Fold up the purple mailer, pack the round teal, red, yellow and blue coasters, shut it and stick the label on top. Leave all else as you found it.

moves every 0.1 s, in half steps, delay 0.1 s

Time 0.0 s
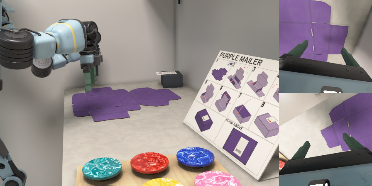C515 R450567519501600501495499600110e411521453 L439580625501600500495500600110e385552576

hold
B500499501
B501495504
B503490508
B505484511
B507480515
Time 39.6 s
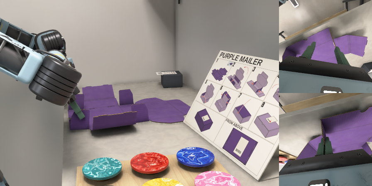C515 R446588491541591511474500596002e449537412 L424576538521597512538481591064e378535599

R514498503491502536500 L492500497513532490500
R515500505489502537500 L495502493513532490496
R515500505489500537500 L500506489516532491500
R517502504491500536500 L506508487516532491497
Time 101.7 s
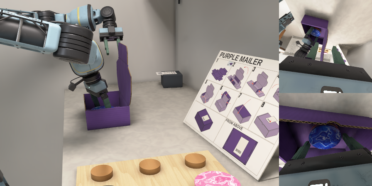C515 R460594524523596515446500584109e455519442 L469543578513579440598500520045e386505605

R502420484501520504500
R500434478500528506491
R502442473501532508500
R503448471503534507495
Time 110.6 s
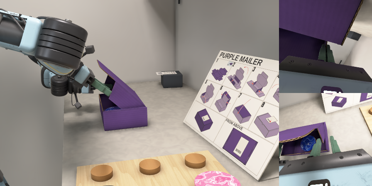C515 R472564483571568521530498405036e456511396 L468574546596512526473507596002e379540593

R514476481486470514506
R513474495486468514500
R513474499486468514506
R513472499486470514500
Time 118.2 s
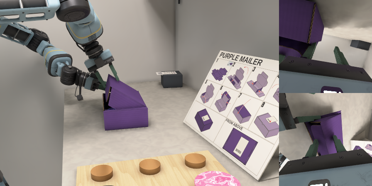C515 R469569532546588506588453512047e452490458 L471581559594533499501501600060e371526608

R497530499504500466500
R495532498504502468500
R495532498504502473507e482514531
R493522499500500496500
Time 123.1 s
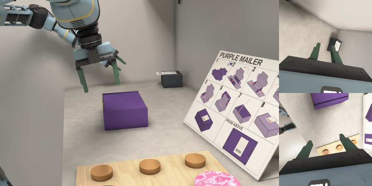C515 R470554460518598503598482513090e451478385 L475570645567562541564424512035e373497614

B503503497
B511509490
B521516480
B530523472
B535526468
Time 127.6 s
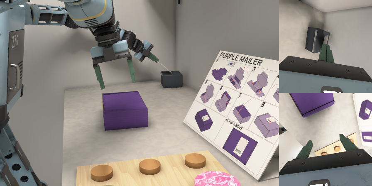C515 R481554465518598500598482499090e453478393 L524561647573561531564423501000e413495627

L474482420e482478514
L468494405500498500500e487490510
L467498401e493496505
L468504399498498501500e502500499
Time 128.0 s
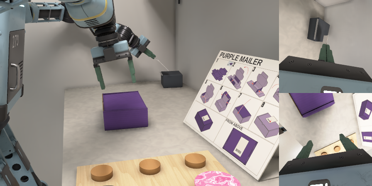C515 R482554466518598500598482499090e453478394 L518557629572561532564423502000e410492629

L469502400e510500494
L469504400500498500500e516500487
L469504400500496500500e523502482
L468502399e527502476
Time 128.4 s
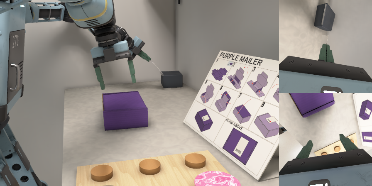C515 R482554466518598500598482499090e453478394 L511557610572561533564423503000e412492628

L466504399500498500500e532504472
L469502400500498500500e536502466
L467508401e542506459
L468500399500498500500e542506455
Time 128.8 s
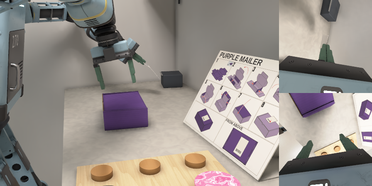C515 R482554466518598500598482499090e453478394 L503558585571561534564423504000e421493620

L466502399500496500500e544510448
L467502401e546510443
L467502401498498501500e546512436
L466504399498498501500e543514431
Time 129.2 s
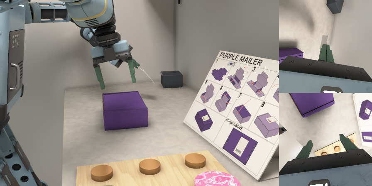C515 R482554466518598500598482499090e453478394 L495558563570561536564423506000e430495607

L468500399500496500500
L466502399
L467504401500498500500
L467502401500498500500e530516413
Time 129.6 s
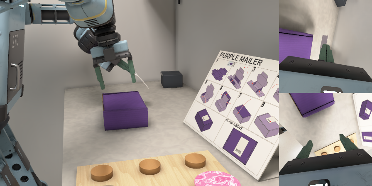C515 R482554466518598500598482499090e453478394 L488558541570561537564423507000e439499590

L466502399500498500500e526514408
L466500399500498500500
L469500407500498500500e513508409
L480500444e507496441
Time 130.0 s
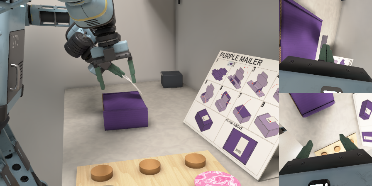C515 R482554466518598500598482499090e453478394 L480558520569561538564423508000e443502569

L493500481
hold
hold
hold
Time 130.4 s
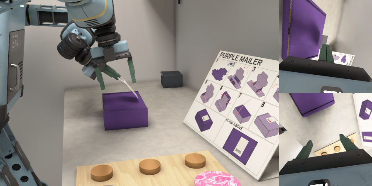C515 R482554466518598500598482499090e453478394 L479558515569561539563423508000e443501567

hold
L502500499
hold
hold
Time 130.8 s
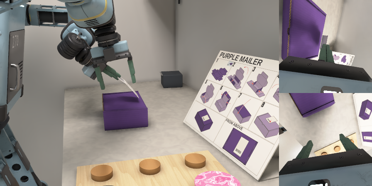C515 R482554466518598500598482499090e453478394 L479558515569561538564423508000e443501567

hold
L496520506
L492538512500502500500
L484544509
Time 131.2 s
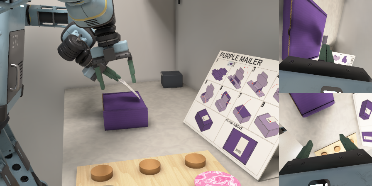C515 R482554465518598500598482499090e453478394 L478561516569561538564423508000e443502567

L477542501
L473542496
L474542495
L479544496
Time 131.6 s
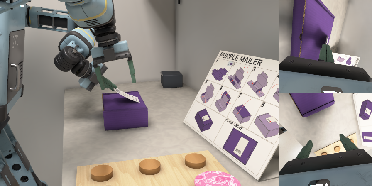C515 R482554466518598500598482499090e453478394 L473571516570561538564423508000e442510566

L482544499499500503514
L491528499e497512493
L498510501500500500500
L500500500
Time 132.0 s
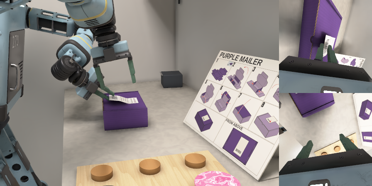C515 R482554466518598500598482499090e453478394 L470578516569562538564424508014e441514565

L493498499
L468490496
L446482494e503492486
L459486495e503488486
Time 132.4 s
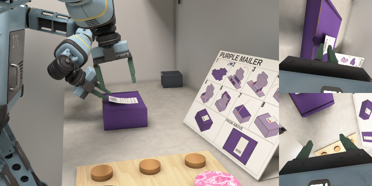C515 R482554466518598500598482499090e453478394 L466576515569562537564424508014e441514564

L487494499
hold
hold
L500500500
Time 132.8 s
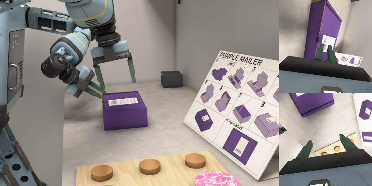C515 R482554466518598500598482499090e453478394 L462575515569562538564424508014e441512563

hold
hold
L499500498
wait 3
L512496502494502513512
L523492504491506525523
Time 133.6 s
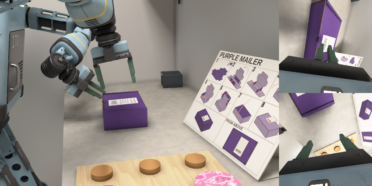C515 R482554466518598500598482499090e453478394 L462575514568563537565425508014e442511564

L527490504489508530500
L527492504487506531512
L527494504487506531500
L527496504487506531500
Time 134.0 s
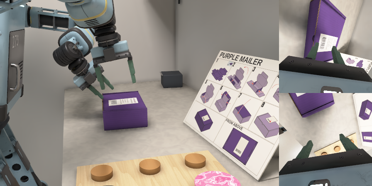C515 R482554466518598500598482499090e453478394 L468573515553580528581442511046e441507575

L529500503486506529500
L532506504486504529500
L532512504486504529500
L532512504486504529500
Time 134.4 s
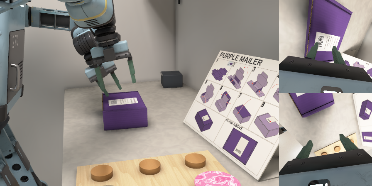C515 R482554466518598500598482499090e453478394 L475573516534592517592464512046e440508580

L532512504487504531500
L532516504486504529500e499508498
L527524504484502530500
L522532502485502527500
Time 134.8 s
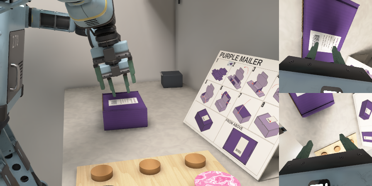C515 R482554466518598500598482499090e453478394 L481576517515599508598484512046e440509580

L513528501491502516500
L504520500
L500516500
L498514501
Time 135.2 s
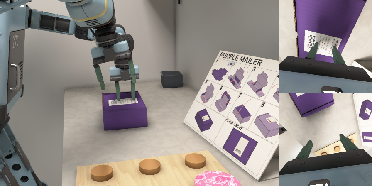C515 R482554466518598500598482499090e453478394 L484582517501600501599499511046e440514578

L500496500
L496482501
L488478498
L477486496
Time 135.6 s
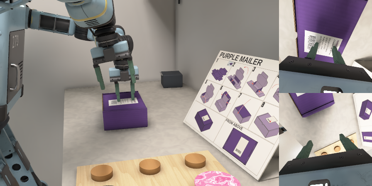C515 R482554466518598500598482499090e453478394 L484581517502600501599498512046e440513579

L469494497
L469500497
L481510497
L493518499
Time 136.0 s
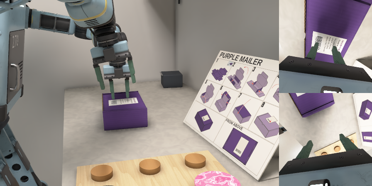C515 R482554466518598500598482499090e453478394 L478579516502600501599498512046e439513581

L500520500
L500520500
L500514500
hold
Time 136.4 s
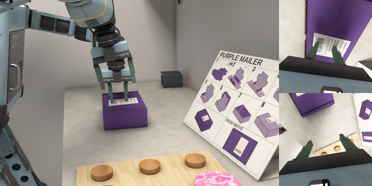C515 R482554466518598500598482499090e453478394 L477583516502600501599498512046e439515581

hold
hold
L495474509501500502504e503478512
L491440521501500502512
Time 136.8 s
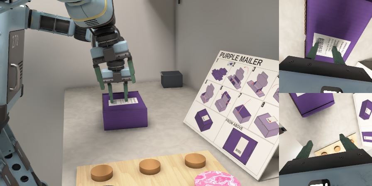C515 R482554466518598500598482499090e453478394 L477583516502600501599498512046e439515581

L488424535
L481434549498500501511
L477440561
L476446568501500502510
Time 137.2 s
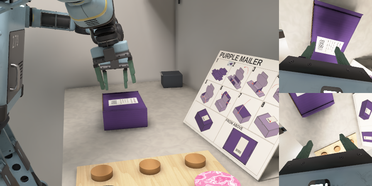C515 R482554466518598500598482499090e453478394 L474568525502600500599498512069e436506594

L473448571
L473448571501500502511e467464567
L473448571
L473450567
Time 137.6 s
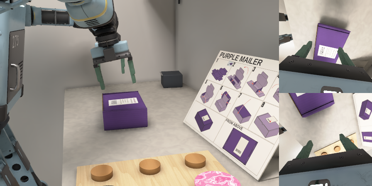C515 R482554466518598500598482499090e453478394 L468556541502600501599498512090e429499609

L484470541
L495490515
hold
hold
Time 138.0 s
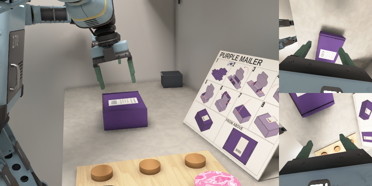C515 R482554466518598500598482499090e453478394 L465551548501600501599499512090e426497614

hold
hold
hold
L503502501
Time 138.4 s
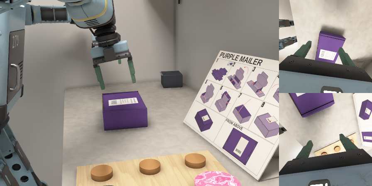C515 R482554466518598500598482499090e453478394 L465551548501600501599499512090e426497614

hold
hold
hold
hold
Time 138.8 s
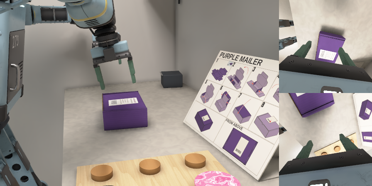C515 R482554466518598500598482499090e453478394 L465551548501600501599499512090e426497614

hold
hold
hold
hold
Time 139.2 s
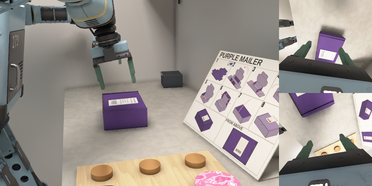C515 R482554466518598500598482499090e453478394 L465551548501600501599499512090e426497614

hold
hold
hold
hold
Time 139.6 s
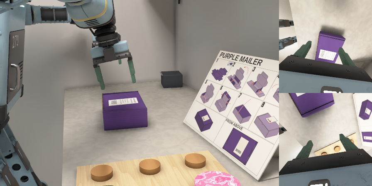C515 R482554466518598500598482499090e453478394 L465551548501600501599499512090e426497614

done
